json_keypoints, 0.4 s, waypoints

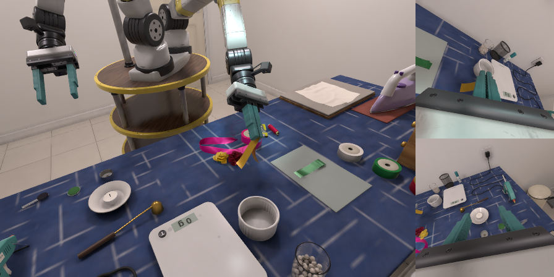R 57 -617 258, 48 -68 -55, -82 -57 0, 65. L 560 -552 143, 30 -84 -45, -73 -50 46, 2. Camera 582 -1030 469, -25 78 -57, 96 25 -7
{"right": {"points": [0.0, -535.1, 324.6, 91.7, -592.8, 257.9, 22.4, -641.3, 258.1]}, "left": {"points": [524.4, -450.6, 197.4, 551.8, -557.1, 148.2, 567.8, -546.1, 138.1]}}

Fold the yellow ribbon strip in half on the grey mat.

{"right": {"points": [0.3, -535.0, 324.6, 92.0, -592.7, 257.9, 22.7, -641.2, 258.2]}, "left": {"points": [552.2, -453.0, 175.7, 592.4, -555.0, 125.2, 607.8, -539.6, 112.7]}}
